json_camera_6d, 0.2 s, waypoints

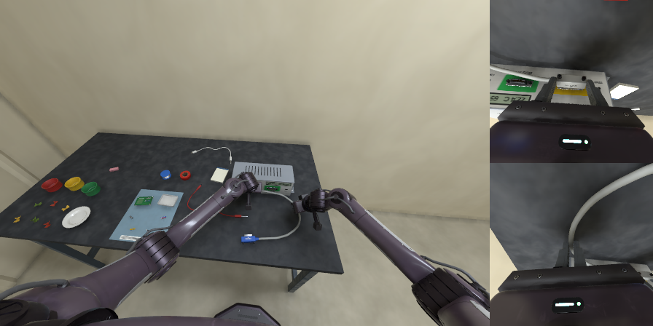R 251 213 809, -9 36 93, -97 17 -16, 8. L 23 132 845, 5 28 96, -99 -8 7, 59. Base. Camera 763, 0 -70 -71
{"right": {"position": [0.251, 0.213, 0.809], "rotation": [0.217, 0.916, -0.337, -0.972, 0.169, -0.165], "gripper": 0.008}, "left": {"position": [0.023, 0.132, 0.845], "rotation": [-0.094, 0.958, -0.271, -0.994, -0.077, 0.074], "gripper": 0.059}, "base": [0.000, 0.000, 0.000]}

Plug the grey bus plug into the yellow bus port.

{"right": {"position": [0.251, 0.223, 0.818], "rotation": [0.218, 0.916, -0.337, -0.971, 0.170, -0.166], "gripper": 0.048}, "left": {"position": [0.023, 0.132, 0.844], "rotation": [-0.092, 0.958, -0.271, -0.994, -0.073, 0.078], "gripper": 0.085}, "base": [0.000, 0.000, 0.000]}
